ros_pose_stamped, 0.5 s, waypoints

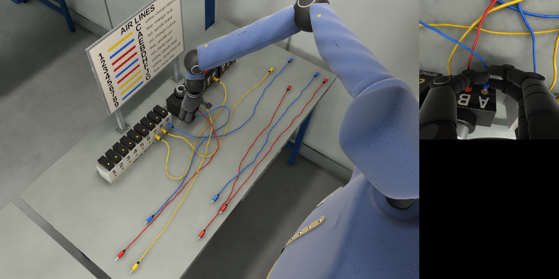R 849 -318 890, 15 -3 -99, -15 99 -5, 0, tips 0 -12 158, 15 6 159, -15 10 161. Base. Camera 125 410 2230, 36 -42 -83, -76 -65 0
pose: {position: {x: 0.8495, y: -0.3182, z: 0.8905}, orientation: {x: -0.076, y: 0.994, z: -0.021, w: 0.075}}
gripper: {position: 0.0000}
thumb: {thumb_x: 0.0000, thumb_y: -0.0119, thumb_z: 0.1579}
index: {index_x: 0.0152, index_y: 0.0059, index_z: 0.1593}
middle: {middle_x: -0.0152, middle_y: 0.0101, middle_z: 0.1607}
base: {forward: 0.0000, left: 0.0000, turn_left: 0.000}

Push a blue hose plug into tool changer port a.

pose: {position: {x: 0.8585, y: -0.3171, z: 0.8887}, orientation: {x: -0.076, y: 0.994, z: -0.020, w: 0.075}}
gripper: {position: 0.0002}
thumb: {thumb_x: 0.0000, thumb_y: -0.0084, thumb_z: 0.1560}
index: {index_x: 0.0152, index_y: 0.0042, index_z: 0.1582}
middle: {middle_x: -0.0152, middle_y: 0.0058, middle_z: 0.1582}
